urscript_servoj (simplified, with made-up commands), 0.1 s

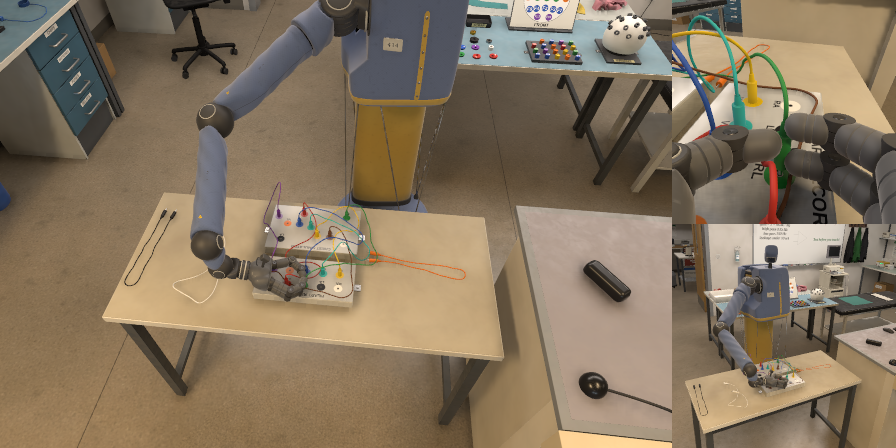R joints 58 49 -72 59 -65 60 98, 832 -336 70, 0 96 -28, 100 0 0, 2, tips 0 -13 160, 15 10 160, -15 12 162. Torso joints 726. Base. Camera 1591 -227 1249, -64 -1 -77, -1 100 0
servoj([1.0097, 0.8512, -1.2581, 1.0225, -1.1270, 1.0413, 1.7115])
rq_move(252)
set_thumb([0.000, -0.013, 0.160])
set_index([0.015, 0.010, 0.160])
set_middle([-0.015, 0.012, 0.162])
set_torso([0.726])
set_base([0.000, 0.000, 0.0000])

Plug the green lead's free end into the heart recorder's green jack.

servoj([1.0116, 0.8656, -1.2594, 1.0339, -1.1260, 1.0032, 1.7176])
rq_move(255)
set_thumb([0.000, 0.012, 0.140])
set_index([0.015, -0.009, 0.147])
set_middle([-0.015, -0.010, 0.147])
set_base([0.000, 0.000, 0.0004])
